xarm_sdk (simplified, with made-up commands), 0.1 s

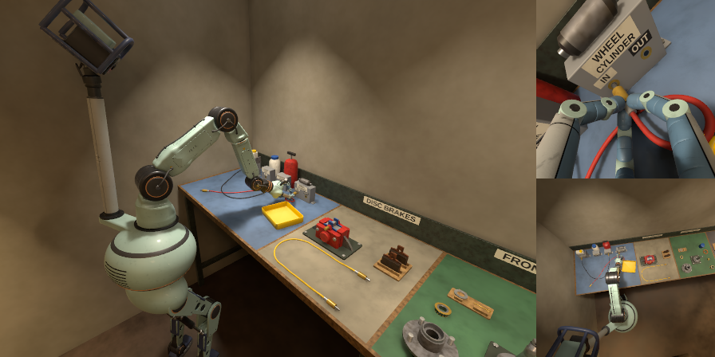R 545 -348 890, 71 -51 -48, -58 -5 -81, 5, tips 0 -9 143, 11 4 144, -10 4 144. Base. Camera -609 -787 1534, 82 41 -41, 45 -89 0
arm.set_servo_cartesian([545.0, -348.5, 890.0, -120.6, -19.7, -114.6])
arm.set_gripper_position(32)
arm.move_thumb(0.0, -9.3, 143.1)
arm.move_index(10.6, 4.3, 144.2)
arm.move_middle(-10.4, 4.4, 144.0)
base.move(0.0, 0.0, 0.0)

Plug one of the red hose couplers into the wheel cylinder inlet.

arm.set_servo_cartesian([551.4, -351.4, 890.0, -120.6, -19.7, -114.6])
arm.set_gripper_position(0)
arm.move_thumb(0.0, -0.5, 137.5)
arm.move_index(-6.5, -4.0, 133.5)
arm.move_middle(6.8, -4.4, 132.8)
